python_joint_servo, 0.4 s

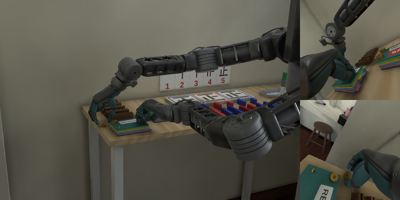R joints 69 26 -69 63 54 -56 24, 739 -152 27, 1 1 -100, 97 24 2, 32, tips 15 24 124, 24 71 126, 6 71 126, -10 40 66. L joints 62 19 -91 94 -19 -46 90, 594 -129 37, 58 -35 -74, -63 38 -67, 0, tips 15 -49 122, 25 -50 126, 7 -51 126, -10 -41 62. Torso joints 205. Base. Camera 578 1203 541, -1 -95 -30, -100 1 2
right.servo_j([1.208, 0.451, -1.199, 1.101, 0.948, -0.980, 0.410])
right.gripper.move(0.032)
right.move_thumb(0.015, 0.024, 0.124)
right.move_index(0.024, 0.071, 0.126)
right.move_middle(0.006, 0.071, 0.126)
right.move_ring(-0.010, 0.040, 0.066)
left.servo_j([1.088, 0.329, -1.586, 1.647, -0.337, -0.799, 1.570])
left.gripper.move(0.000)
left.move_thumb(0.015, -0.049, 0.122)
left.move_index(0.025, -0.050, 0.126)
left.move_middle(0.007, -0.051, 0.126)
left.move_ring(-0.010, -0.041, 0.062)
torso.move(0.205)
base.move(0.000, 0.000, 0.000)

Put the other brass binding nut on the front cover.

right.servo_j([1.190, 0.445, -1.202, 1.090, 0.936, -0.959, 0.413])
right.move_thumb(0.015, 0.023, 0.124)
right.move_index(0.024, 0.071, 0.125)
right.move_middle(0.006, 0.071, 0.125)
left.servo_j([1.083, 0.330, -1.590, 1.643, -0.335, -0.799, 1.571])
left.move_index(0.022, -0.043, 0.123)
left.move_middle(0.006, -0.045, 0.124)
